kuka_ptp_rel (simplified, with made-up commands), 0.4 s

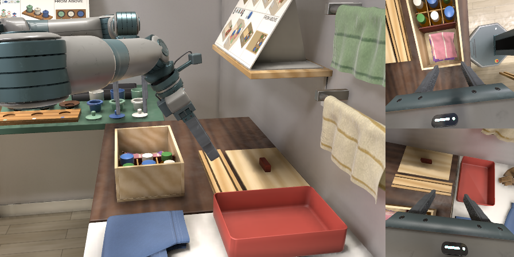R joints 103 52 -103 115 -114 71 -110, 678 -283 164, 52 -1 -86, -2 -100 0, 90. L joints 90 29 -81 117 94 -89 -3, 510 48 160, 0 -16 -99, -100 1 0, 71. Torso joints 630. Base. Camera 476 -1122 532, 18 92 -35, 98 -19 0

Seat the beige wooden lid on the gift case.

R: PTP_REL {A1 -2.77, A2 -8.72, A3 0.80, A4 -7.34, A5 -1.65, A6 -0.64, A7 2.83}
L: PTP_REL {A1 -2.48, A2 7.19, A3 2.76, A4 1.34, A5 1.16, A6 3.30, A7 -6.08}
L: GRIP(79.9)
